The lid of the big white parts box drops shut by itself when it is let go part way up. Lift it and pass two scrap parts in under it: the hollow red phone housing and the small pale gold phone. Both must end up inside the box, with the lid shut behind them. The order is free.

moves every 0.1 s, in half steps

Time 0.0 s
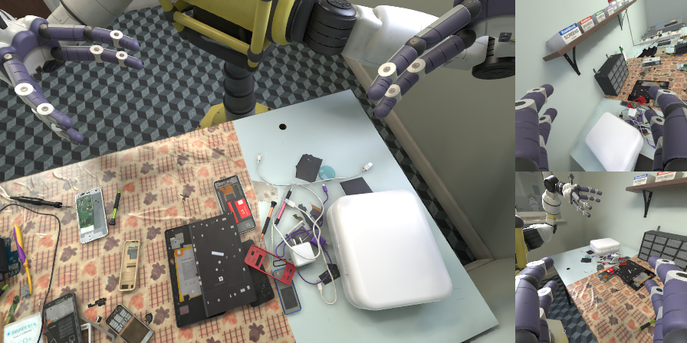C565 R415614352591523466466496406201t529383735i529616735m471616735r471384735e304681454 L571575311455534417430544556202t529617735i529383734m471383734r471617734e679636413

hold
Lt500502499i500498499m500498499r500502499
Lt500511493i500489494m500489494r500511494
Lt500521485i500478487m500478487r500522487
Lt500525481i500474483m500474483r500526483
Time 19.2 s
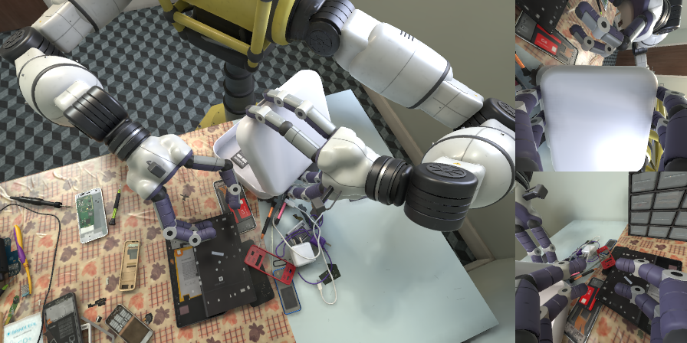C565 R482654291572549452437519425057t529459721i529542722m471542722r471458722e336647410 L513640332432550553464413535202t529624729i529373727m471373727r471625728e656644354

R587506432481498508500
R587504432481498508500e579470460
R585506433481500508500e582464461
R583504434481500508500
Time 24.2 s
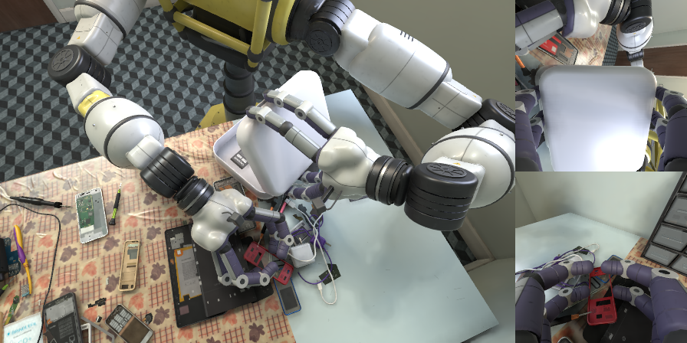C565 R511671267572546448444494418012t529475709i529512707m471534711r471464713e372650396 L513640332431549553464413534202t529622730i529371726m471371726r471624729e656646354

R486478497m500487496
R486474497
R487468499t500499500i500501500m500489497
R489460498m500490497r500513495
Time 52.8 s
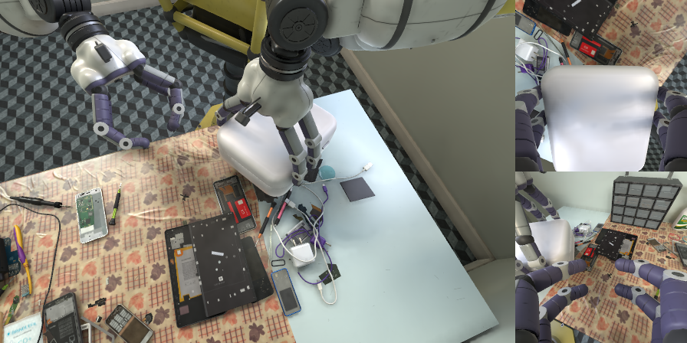C565 R442638337554557438424500435055t529459718i529540719m471541719r471459718e299629442 L507646338493599493423499564202t530625728i529375728m471374728r471627727e628551359

L568490437502478496500
L571498433501478494500
L569500434500478496500
L572498434500478496500
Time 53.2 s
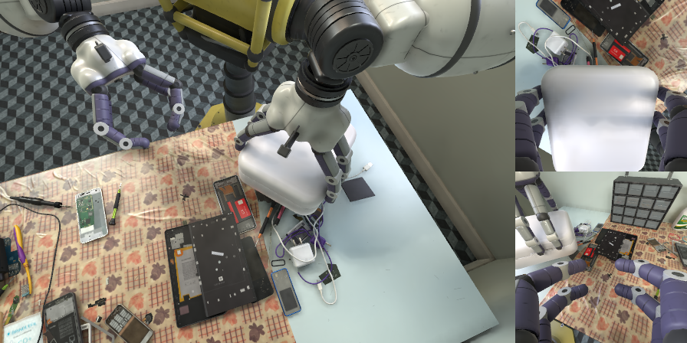C565 R442638337554557438424500435055t529459718i529540719m471541719r471459718e299629442 L522646324493600493414497550202t530625728i529374728m471374728r471627727e640564360

L572498434498478494500e532544501
L569498434498478494500e526542500
L571498433498476494500
L572498434498478494500
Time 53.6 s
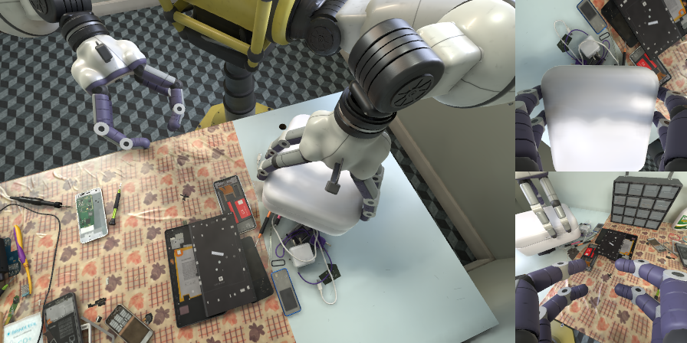C565 R442638337553557438424500435055t529459718i529540719m471541719r471459718e299629442 L537646309494600492406497535202t530625728i529374728m471374728r471627727e649578360

L570498435500478493500
L574498433500478493500
L574498433498478494500t500477508i500537512m500536512
L571498437498478494500
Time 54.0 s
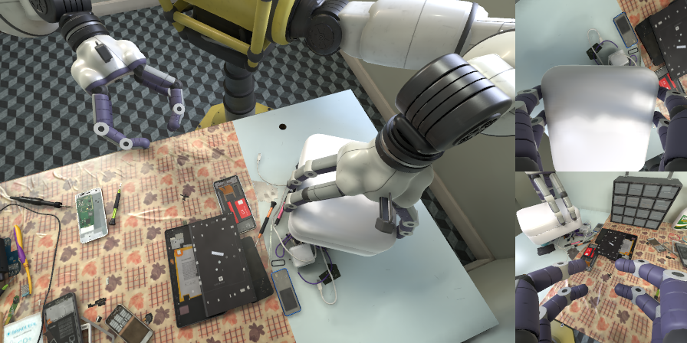C565 R442638337553557438424500435055t529459718i529540719m471541719r471459718e299629442 L552646295496600492402497520202t530625728i529375728m471374728r471627727e654589360

L572498434498476494500
L571498433498476494500
L570498435501478494500e501486509
L572498434500478496500e498462518
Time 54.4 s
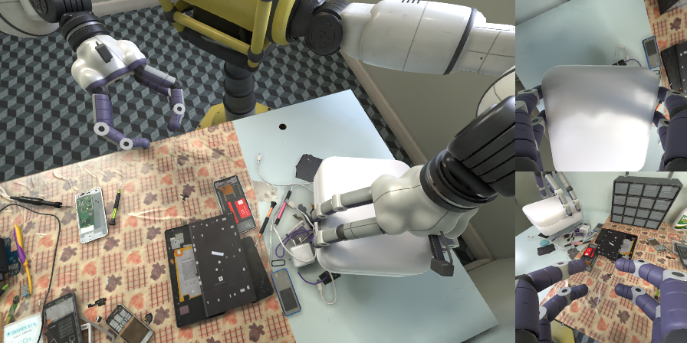C565 R442638337553557438424500435055t529459718i529540719m471541719r471459718e299629442 L567647281497600492400498503202t530626728i529375728m471374728r471627727e656594361

L573498436498478494500
L571502437498478494500
L563512443500480496500
L547532458498486497500i500536511m500536511r500461512
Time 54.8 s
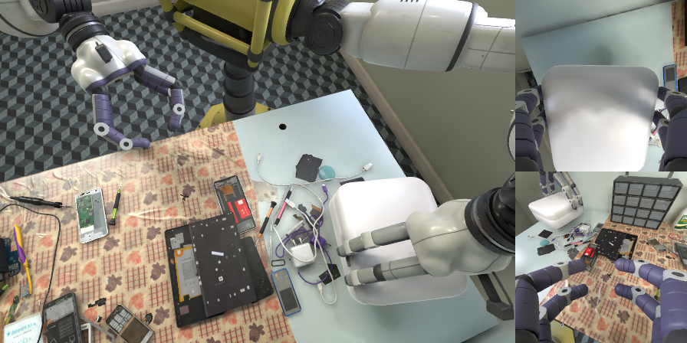C565 R442638337553557438424500435055t529459718i529540719m471541719r471459718e299629442 L582649268500600492401499488202t530626728i529375728m471374728r471627727e656592362

L526550478498492497500
L511560491
L503556498
L501544502
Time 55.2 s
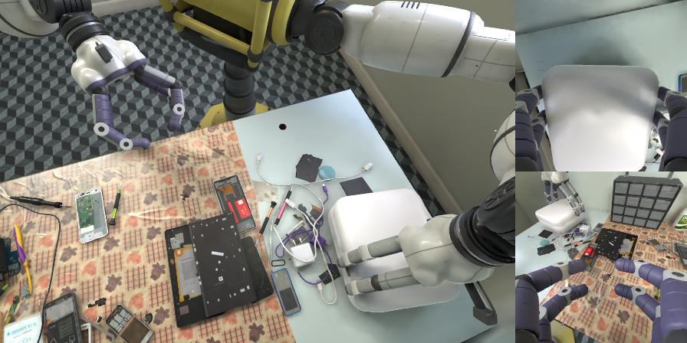C565 R442638337554557438424500435055t529459718i529540719m471541719r471459718e299629442 L584662266501600491401500486202t530626728i529375728m471374728r471627727e658600361

L501530502
L499516503
Li500535511m500535511
L500506500
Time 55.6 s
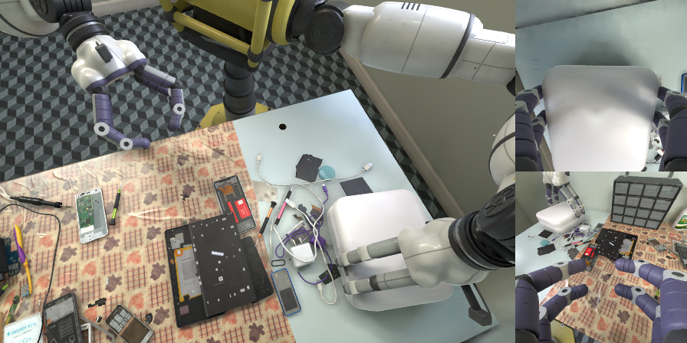C565 R442638337554557438424500435055t529459718i529540719m471541719r471459718e299629441 L584664266498600493401497486202t530626728i529375728m471375728r471627727e659602361

hold
L500508500t500482506i500526509m500526509r500470510
Lt500494502i500509503m500509503r500490504
Lt500501499i500499499m500499499r500501499
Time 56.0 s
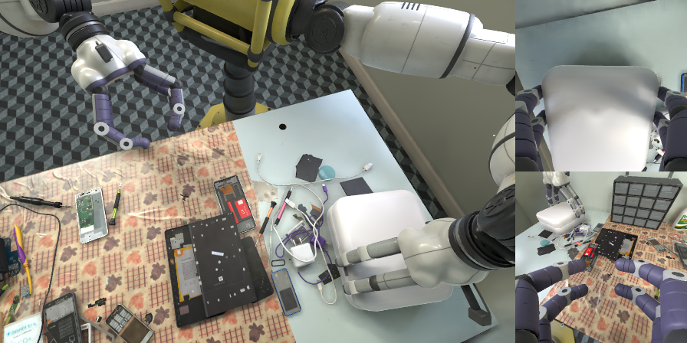C565 R442638337554557438424500435055t529459718i529540719m471541719r471459718e299629442 L584665266498600493401497486202t530627728i529374728m471373727r471628726e659602362

Lt500503498i500497498m500497498r500503498
Lt500505497i500496497m500496497r500504497
Lt500517486i500483489m500484489r500516490
Lt500515488i500482489m500481488r500519489
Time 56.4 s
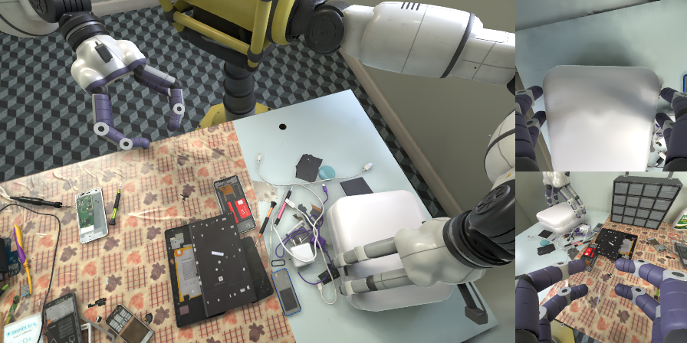C565 R442638337553557438424500435055t529459718i529540719m471541719r471459718e299629442 L584665266500600491401499486202t530639718i529362720m471362720r471640719e659602361

Lt500509493i500489493m500489493r500511493
Lr500500499
L500500500r500497501
hold
Lm500499500
hold
L500500500
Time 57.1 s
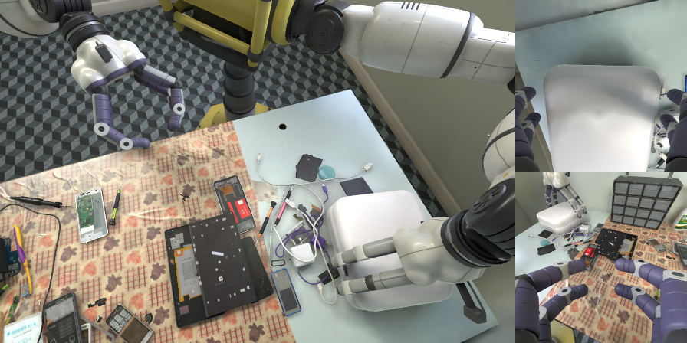C565 R442638337554557438424500435055t529459718i529540719m471541719r471459718e299629441 L584665266501600491401500486202t530644715i529356717m471356716r471644717e658601361

L500496500
L500480500
L500462500
L499450503
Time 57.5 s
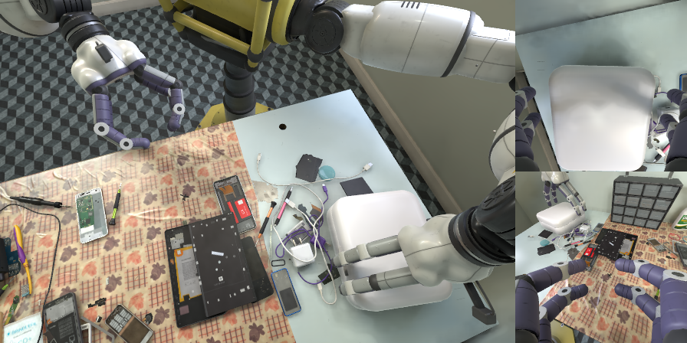C565 R442638337553557438424500435055t529459718i529540719m471541719r471459718e299629441 L584659266501600491401500486202t530644715i529356717m471356717r471644717e658600361

L500448504
L499446510494500499500
L498444518489500498500
L495450529484500498500e516474542
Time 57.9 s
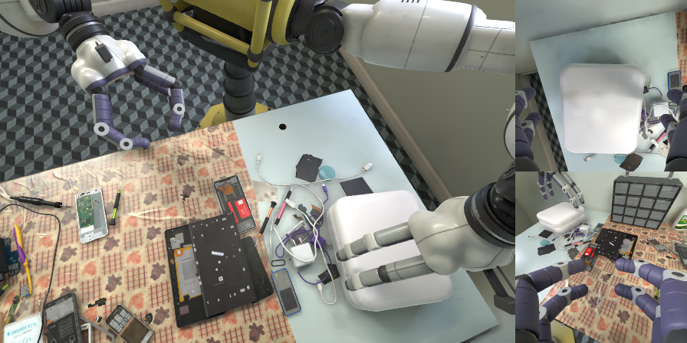C565 R442638337554557438424500435055t529459718i529540719m471541719r471459718e299629442 L583648269502599485401500486202t530644715i529356717m471356717r471644717e658595364

L493458533482500498500e518454560
L493460538480500499500e514436577
L494452547477500498500e516430595
L495448555473502499500e519452600
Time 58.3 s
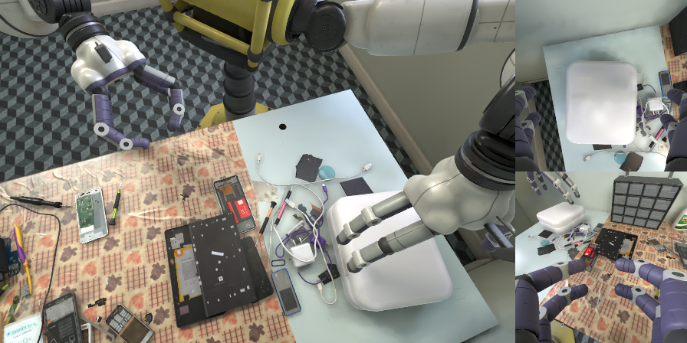C565 R442638337554557438424500435055t529459718i529540719m471541719r471459718e299629442 L582638277505595469401501485202t530644715i529356717m471356717r471644717e661582380

L494446557472502497500e524476592
L493450555473502499500e521496577
L493462540480500499500e520516546
L497474528487500499500e515520523
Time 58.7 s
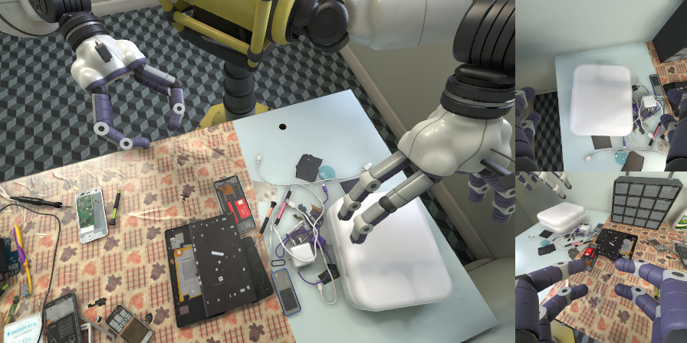C565 R442638337554557438424500435055t529459718i529540719m471541719r471459718e299629442 L581628287508587451401500485202t530644715i529356717m471356717r471644717e666580397

L498488511e507510507
hold
L499500498503500501500
hold
